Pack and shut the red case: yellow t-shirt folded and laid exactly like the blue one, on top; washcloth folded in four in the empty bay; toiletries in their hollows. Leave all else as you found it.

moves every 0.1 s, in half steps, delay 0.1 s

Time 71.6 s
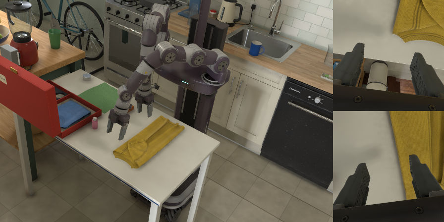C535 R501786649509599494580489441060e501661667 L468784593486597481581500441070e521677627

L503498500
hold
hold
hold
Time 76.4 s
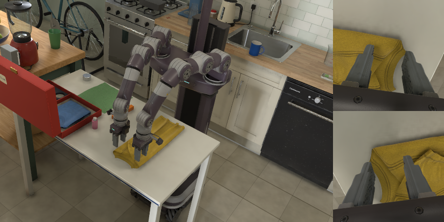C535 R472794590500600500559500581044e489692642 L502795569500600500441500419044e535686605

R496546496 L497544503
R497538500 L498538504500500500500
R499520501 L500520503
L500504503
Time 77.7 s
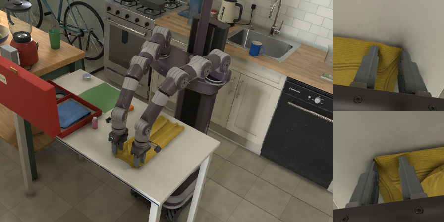C535 R471805589500600500559500581032e489707643 L501806570500600500441500419032e534698605

R503504503 L501504504
R501504501 L501506501
R500504503 L501506501
L501504501
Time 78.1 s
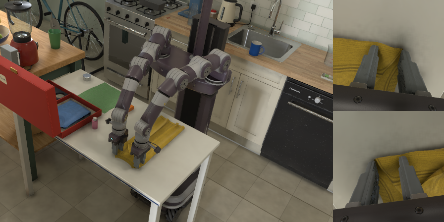C535 R471806589500600500559500581032e489708643 L501807570500600500441500419032e534699605

R501504504
L501504501
R501504501
R500506503
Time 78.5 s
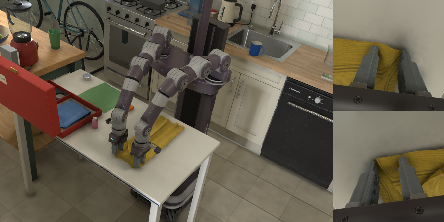C535 R471806589500600500559500581032e489709643 L501807570500600500441500419032e534700605

R501506504500500500493 L501504504500500500494
hold
R501504504497500500496 L503504503500500500495
R503506506 L504506504
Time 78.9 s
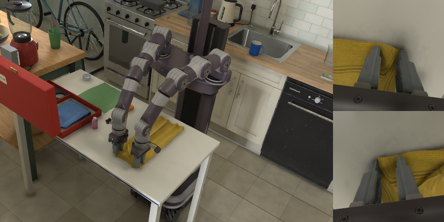C535 R472806589500600501559499581022e489709643 L501807570501600500441501419022e534700605

R503506506500500500495 L504504504500500500496
R504506507 L504504507
R503506506500500500494 L503504506500500500494
R504504507 L504504507
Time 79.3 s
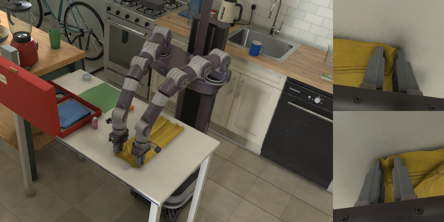C535 R472806590501600500559499581013e489708643 L502807571501600500441501419013e534699605

R504504507500500500496 L504506504500500500497
R504506507 L506506506
R504506507500500500497 L506504506500500500496
R504504507 L504506507
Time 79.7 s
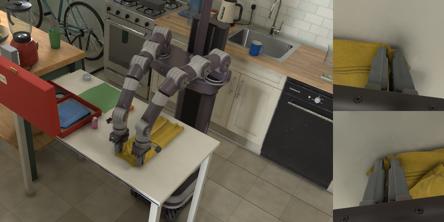C535 R472806590500600500559500581006e489706643 L502807571501600500441501419006e534698605

R504506507 L504506507
R503506509 L507504507
R503504509
L504506504500500500490
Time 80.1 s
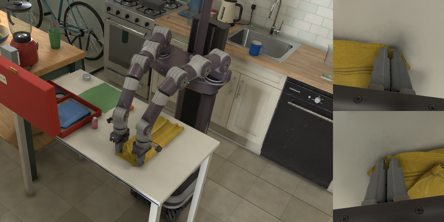C535 R473806591500600500559500581006e489705642 L502807572501600500441500419006e534698605

R503506506
hold
hold
hold
R507492513 L508490512
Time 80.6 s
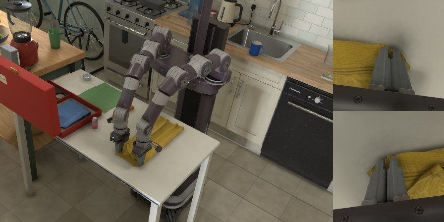C535 R473806591500600500559500581006e489705642 L502807572500600500441500419005e534697605

R511476520 L512474519
R514464523499500501490 L515462522
R515458524 L516460523
R518458527 L516458526500500500500
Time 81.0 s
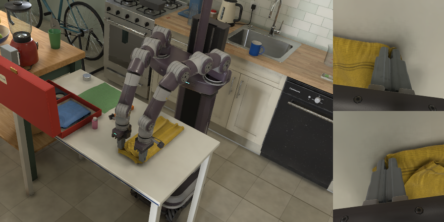C535 R475801594500600499559501581004e490696642 L505802575500600500441500419005e534690606

R519460529 L519460529
R522460532501500501500 L522460532499500501500
R523460536499500501500 L523460536
R526460539497500503500 L525460537497500503500
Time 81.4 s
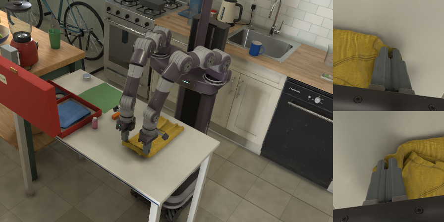C535 R479793600499600499559501581004e492683643 L509794581499600499441499419005e536678608

R525460540497500503500 L527460540497500503500
R526458539 L527460540497500503500
R527460540499500501500 L527460540497500500500
R526460539497500503500 L526460539496500501500
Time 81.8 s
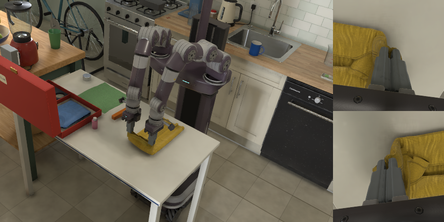C535 R485784608497600496559504581004e495669646 L514785589497600496441495419005e538666612

R525460540497500503500 L526460539497500503500
R525460537497500503500 L526462539497500503500
R523462536497500503500 L525464537497500503500
R523464536497500503500 L523464536497500503500
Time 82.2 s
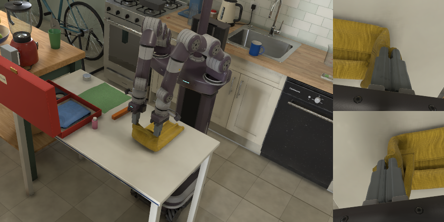C535 R490776616495600493559508580004e499658651 L520777597495600493441492420005e542656618

R523466536497500503500 L523466533496500501500
R523468533497500503500 L522468532496500501500
R521470530497500503500 L522470532497500503500
R519472529497500503500 L519472529497500503500
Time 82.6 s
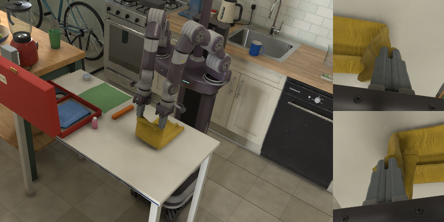C535 R495769623493599491559512580004e503649656 L525770603493599491441488420004e546648624

R516476526497500503500 L516476526
R511486517 L511486517497500500500
R504494507 L505496509
hold
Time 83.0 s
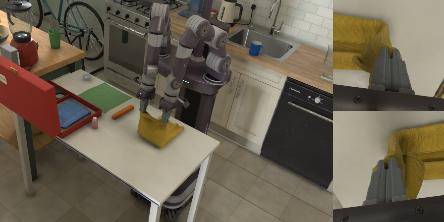C535 R498765627492599489558514580004e506644660 L528766608492599489441486420004e550643629

hold
hold
hold
hold
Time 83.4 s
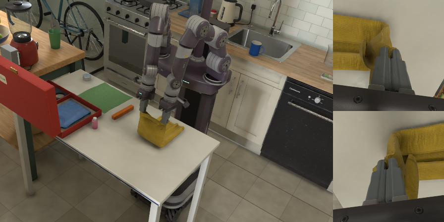C535 R498765627492599489558514580004e506644660 L527766607492599489441486420004e550643629

hold
hold
hold
hold
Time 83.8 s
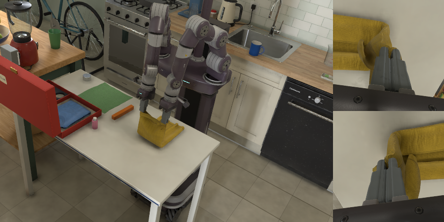C535 R498765627492599489558514580004e506644660 L527766608492599489441486420004e550643629

hold
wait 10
L500498500
R497498500 L499498499 B499500500
R497498497 L497498497 B497500500
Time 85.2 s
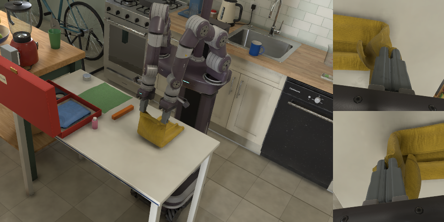C535 R498765627492599489558514580004e506644660 L527766607492599489441486420004e550643629

R496500496 L496498496 B496500500
R494498494 L494496494 B494500500
R492498491 L492496491 B493500500
R490498490 L493498490 B492500500
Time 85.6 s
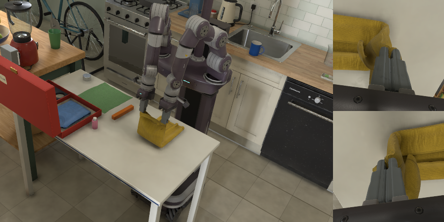C535 R498765627492599489558513580004e506645661 L527766607492599489441486420004e550643630

R489498488499500501500 L490498487 B492501500
R489498486 L488498484 B490501500
R488498484 L486498483 B489500500
R486498483 L489498483 B488500500
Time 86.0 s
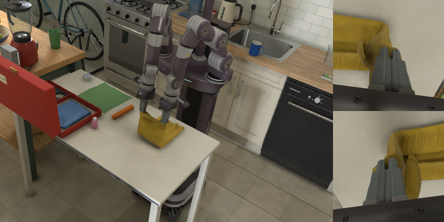C535 R498765627492599489558514580004e508646663 L527766607492599489441486420004e551644631

R485498484 L486498483 B487500500
R483498480 L483498480 B486500500
R482498478 L482498478 B486500500
R482498478 L482498478 B486501499
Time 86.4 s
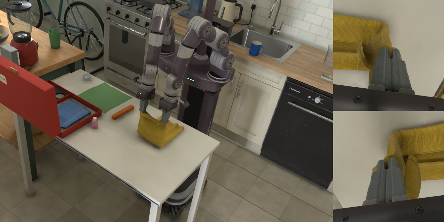C535 R498765627492599489558514580004e509647666 L527766607492599489441486420004e553645633

R482498476 L482498476 B485501499
R482498476 L482496476 B484501500
R481498477 L482496476 B483500500
R481498477 L482496476 B483500500
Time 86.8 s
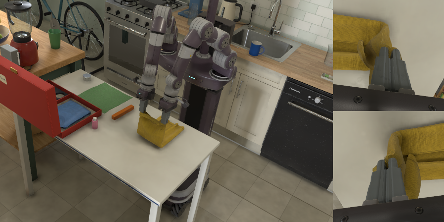C535 R497765626492599489558514580004e511650670 L527766607492599489441486420004e556647636

R479498475 L479498475 B483500500
R478498474 L479498475 B482501500
R479498473 L481498474 B482501500
R481498474 L481498474 B483501500
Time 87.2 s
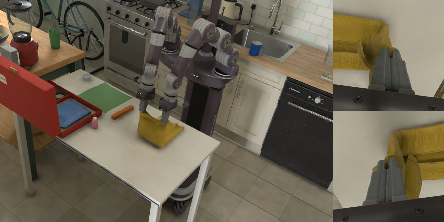C535 R497765627492599489558514580004e513653674 L527766607492599489441486420004e559650640

R481498474 L481498474 B483500500
R479500475 L481498474 B483500500
R479498475 L479498475 B483500500
R481498477 L481496477 B484501499
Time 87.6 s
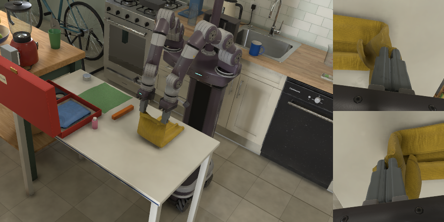C535 R498765627492599489558514580004e515656678 L527766607492599489441486420004e562653643

R481498477 L484498477 B484501499
R484498477 L484498477 B485500500
R484498477 L485498478 B485500500
R483498480 L485498481 B486500500
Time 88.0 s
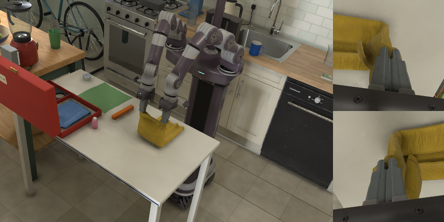C535 R498765627492599489559514580004e517660682 L527766607492599489441486420004e565656646

R485498481 L485498481 B487501500
R486498483 L486498483 B488500500
R488498484 L488496481 B489500500
R486498486 L489498486 B490500500
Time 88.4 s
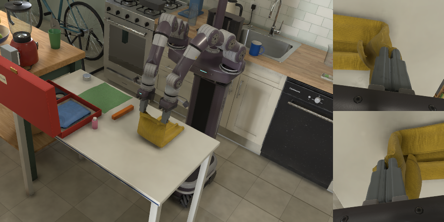C535 R498765627492599489559514580004e519664684 L527766607492599489441486420004e567660649

R489498488 L489498488 B491501500
R490498490 L490498490 B492500500
R493498490 L495498491 B493500500
R493498493 L495496491 B494500500
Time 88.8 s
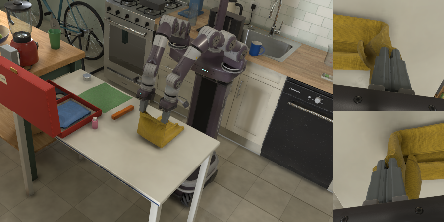C535 R498765627491599489559514580004e520667687 L527766607492599489441486420004e569662651

R496498496 L496498496 B495500500
R497498497 L497498497
B498500500
R499498501
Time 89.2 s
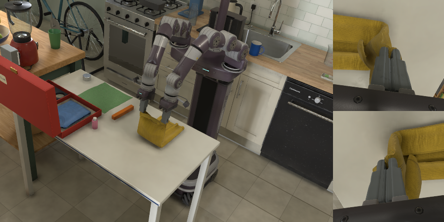C535 R498765627491599489559514580004e521669688 L527766607492599489441486420004e570664652

hold
hold
hold
hold
R508506512497500503500 L507506513497500503500
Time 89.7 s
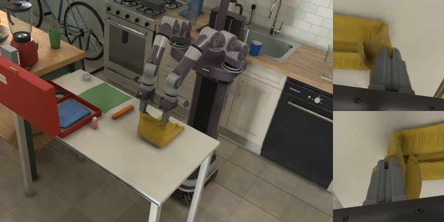C535 R498765627491599489559514580004e521669688 L527766607492599489441486420004e570664652

R515512522494500503500 L514514523493500504500
R519516529491500505500 L519518529493500504500
R519518532493500507500 L521518530493500504500
R519522532493500507500 L521520530491500505500
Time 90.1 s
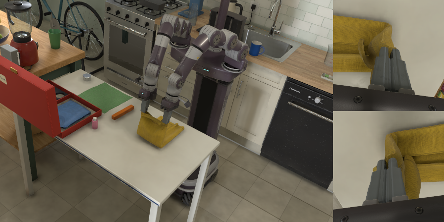C535 R500768630489598485558518579004e522665689 L530769611489598485441482421004e570661654

R520524533491500505500 L519524532491500505500
R523524533491500505500 L520526533491498505500
R523524536493500507500 L522526534490498507500
R522524534491500508500 L522526534491500508500
